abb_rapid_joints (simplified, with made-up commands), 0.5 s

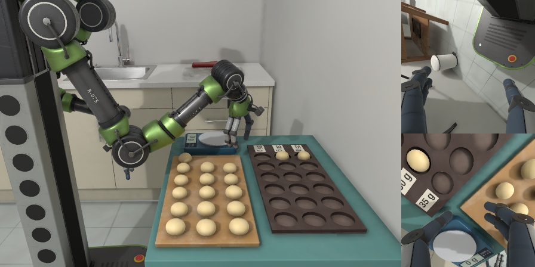R joints -11 17 111 22 -93 152, 564 -87 932, 1 0 -100, -68 -73 -1, 58, tips 0 -38 145, 12 37 146, -12 37 147. L joints -4 -52 126 0 -74 -71, 148 129 713, 16 -63 -76, -19 74 -65, 126, tips 0 75 145, 12 -74 147, -12 -74 147. Torso joints 577. Base. Camera 383 -1051 1351, 5 93 -38, 100 -6 -2
T_ROB_R: MoveAbsJ [-10.8,17.3,111.1,22.0,-93.4,152.1], v10, fine, tool0;
T_ROB_R: g_MoveTo 57.8;
T_ROB_R: Set_thumb [0.0,-37.7,145.0];
T_ROB_R: Set_index [11.5,37.1,146.4];
T_ROB_R: Set_middle [-11.5,37.2,146.7];
T_ROB_L: MoveAbsJ [-4.5,-52.3,126.2,0.5,-73.8,-71.2], v10, fine, tool0;
T_ROB_L: g_MoveTo 126.1;
T_ROB_L: Set_thumb [0.0,75.2,145.4];
T_ROB_L: Set_index [11.5,-74.1,146.5];
T_ROB_L: Set_middle [-11.5,-74.1,146.5];
Set_torso [576.8];
Set_base [0.0,0.0,0.0];

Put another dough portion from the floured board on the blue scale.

T_ROB_R: MoveAbsJ [-15.7,0.5,133.5,19.4,-97.9,157.7], v300, fine, tool0;
T_ROB_R: Set_thumb [0.0,-38.0,145.0];
T_ROB_R: Set_middle [-11.5,37.6,146.7];
Set_base [0.1,0.1,0.0];
